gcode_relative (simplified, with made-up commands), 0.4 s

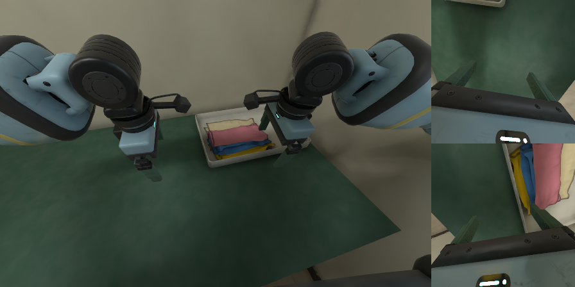R 480 -179 170, 18 3 -98, 98 6 18, 110. L 464 115 172, 17 1 -99, -98 -8 -17, 110. Base. Head -5 45. Camera 215 -7 448, 70 -6 -71, -9 -100 0

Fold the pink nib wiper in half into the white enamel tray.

T1 G91 G1 X-40.2 Y16.7 Z7.8 A-0.5 B1.0 C-1.7 S110.0
T2 G91 G1 X-33.8 Y47.5 Z9.6 A-0.1 B0.9 C-1.7 S110.0
